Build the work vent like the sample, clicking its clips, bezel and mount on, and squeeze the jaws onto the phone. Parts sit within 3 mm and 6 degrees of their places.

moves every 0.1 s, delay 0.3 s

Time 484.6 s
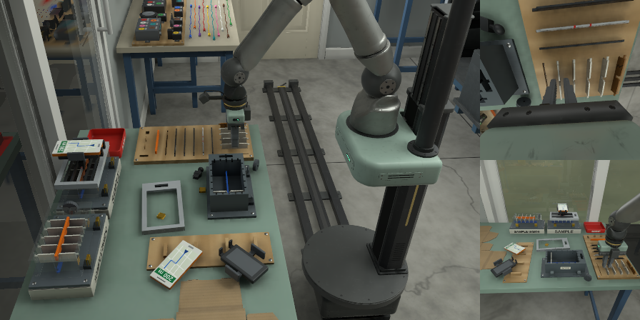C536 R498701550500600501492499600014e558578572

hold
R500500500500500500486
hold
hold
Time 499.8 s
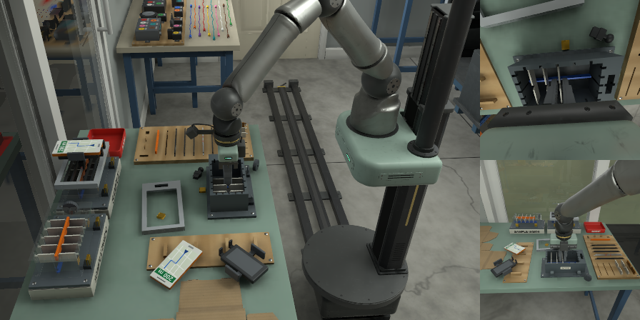C536 R494695499500600500493500600010e552588549

R501481527500500500503
R502489543
R503494550
R503496550
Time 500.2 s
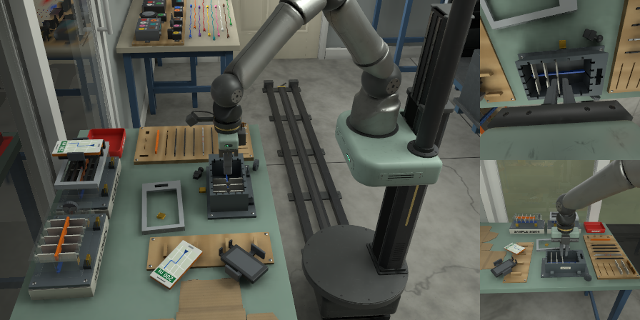C536 R494685503500600500493500600013e557583554

R502498550
R502501550
R502505549
R503509548
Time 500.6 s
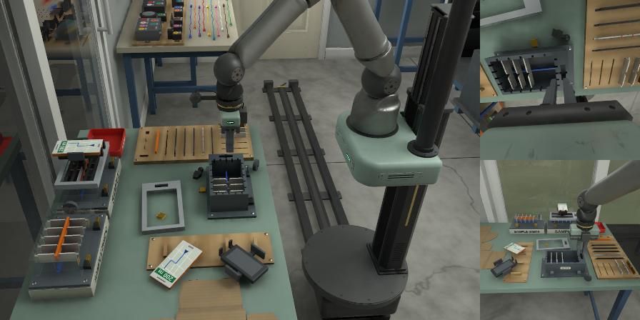C536 R495683524500600500493500600013e563577565

R502513549
R502515548
R502515543
R502516537
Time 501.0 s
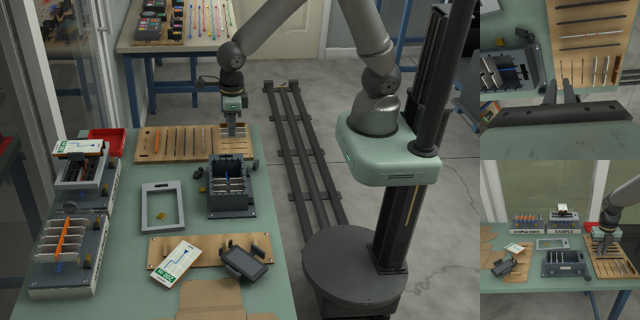C536 R496686546500600500493500600013e565574573

R501515522
R501512507
R501507500
hold
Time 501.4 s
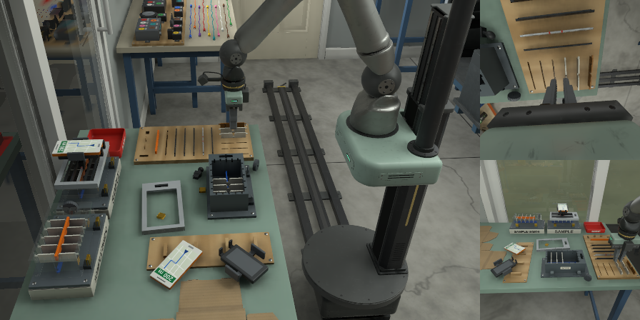C536 R497693564500600500493500600013e563575578

hold
hold
hold
R499506501
